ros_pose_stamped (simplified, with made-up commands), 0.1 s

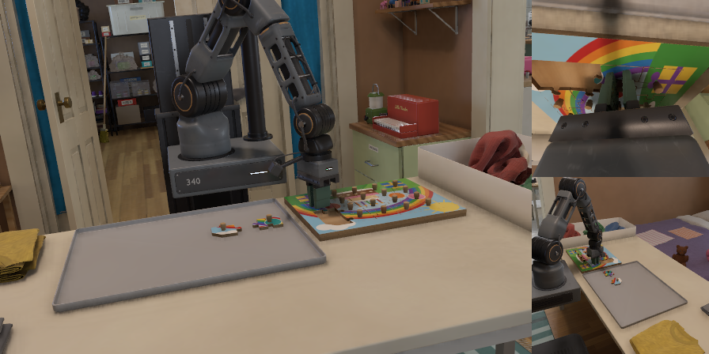R 392 226 29, 0 0 -100, -95 -30 0, 11. Base. Camera 1554 -85 424, -95 16 -26, 19 98 -9
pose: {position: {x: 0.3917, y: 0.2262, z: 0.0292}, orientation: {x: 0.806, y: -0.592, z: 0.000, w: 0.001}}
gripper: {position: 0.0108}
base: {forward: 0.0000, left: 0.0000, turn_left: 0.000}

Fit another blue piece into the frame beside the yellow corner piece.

pose: {position: {x: 0.3914, y: 0.2267, z: 0.0293}, orientation: {x: 0.806, y: -0.592, z: 0.000, w: 0.001}}
gripper: {position: 0.0268}
base: {forward: 0.0001, left: 0.0000, turn_left: 0.000}
